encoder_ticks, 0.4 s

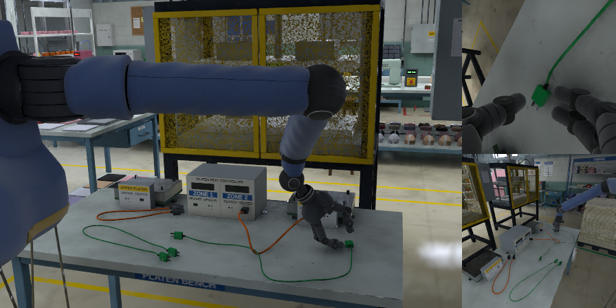R joints 90 73 -120 96 -53 -44 -19, 708 -788 43, 32 -56 -76, -52 57 -64, 35, tips 0 -29 176, 15 28 178, -15 29 177. Torso joints 828. Base. Camera -834 -929 700, 92 30 -24, 31 -95 -3
3067,2876,679,3145,1439,1549,1832,35,0,-29,176,15,28,178,-15,29,177,828,0,0,2048

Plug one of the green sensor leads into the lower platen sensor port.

3087,2877,726,3058,1366,1781,1804,35,0,-30,176,15,29,178,-15,29,178,828,0,0,2048
